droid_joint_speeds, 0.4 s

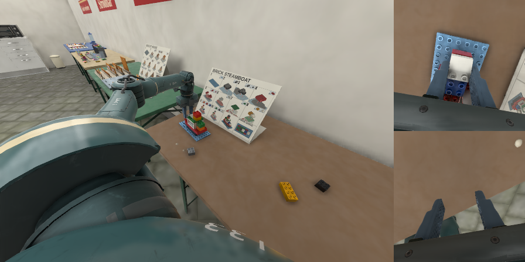R joints 111 89 -112 128 90 -89 -123, 321 -365 883, 0 0 -100, -30 -95 0, 48. L joints 83 65 -88 55 -90 84 -108, 487 575 838, 0 0 -100, 99 -13 0, 31. Torso joints 321. Base. Head 47 40. Camera 87 63 1258, 52 56 -64, 74 -68 0

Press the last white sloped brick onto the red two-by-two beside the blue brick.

[0.00, -0.02, 0.00, -0.01, 0.01, 0.00, 0.01, 0.56, -0.08, -0.04, -0.01, -0.07, 0.02, -0.08, -0.03, 0.81, -0.001, 0.000, 0.000, 0.000, 0.00, 0.00]
